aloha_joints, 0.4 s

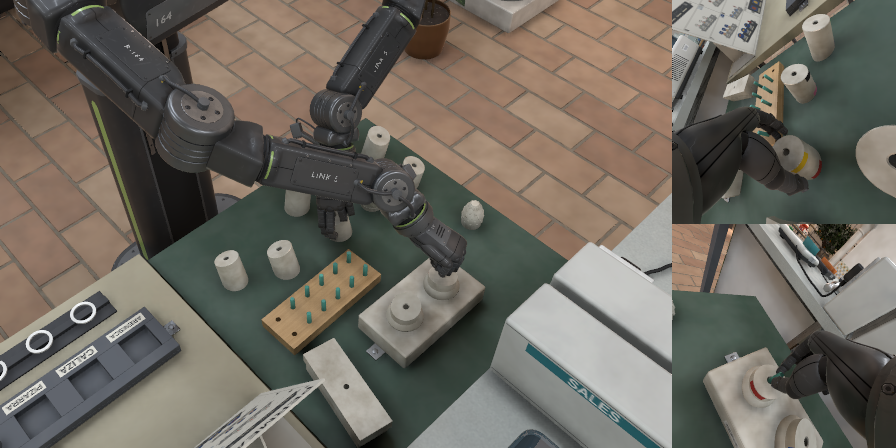R joints 73 5 -103 49 57 -36 47, 666 11 93, 3 2 -100, 95 32 4, 0, tips 13 32 104, 14 48 105, 5 38 53, -9 36 47, -18 35 42. L joints 75 24 -116 102 39 -42 43, 435 2 54, 4 18 -98, -50 85 14, 62, tips 13 -2 105, 20 -77 105, 5 -77 105, -8 -34 56, -18 -33 50. Torso joints 756. Base. Camera 998 -637 1067, -42 48 -77, 76 66 0
[1.311, 0.415, -2.032, 1.785, 0.679, -0.741, 0.744, 0.77, 0.013, -0.002, 0.105, 0.020, -0.077, 0.105, 0.005, -0.077, 0.105, -0.008, -0.034, 0.056, -0.018, -0.033, 0.050, 1.276, 0.092, -1.806, 0.855, 0.986, -0.623, 0.829, 0.00, 0.013, 0.032, 0.104, 0.014, 0.048, 0.105, 0.005, 0.038, 0.053, -0.009, 0.036, 0.047, -0.018, 0.035, 0.042, 0.756, 0.000, 0.000, 0.000]

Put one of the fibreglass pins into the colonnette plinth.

[1.306, 0.405, -2.055, 1.762, 0.660, -0.716, 0.762, 0.78, 0.013, -0.002, 0.105, 0.020, -0.076, 0.106, 0.005, -0.077, 0.105, -0.008, -0.034, 0.056, -0.017, -0.033, 0.050, 1.264, 0.080, -1.806, 0.830, 0.987, -0.611, 0.819, 0.00, 0.015, 0.041, 0.101, 0.015, 0.040, 0.102, 0.005, 0.037, 0.053, -0.009, 0.036, 0.046, -0.018, 0.035, 0.043, 0.755, 0.000, 0.000, 0.000]
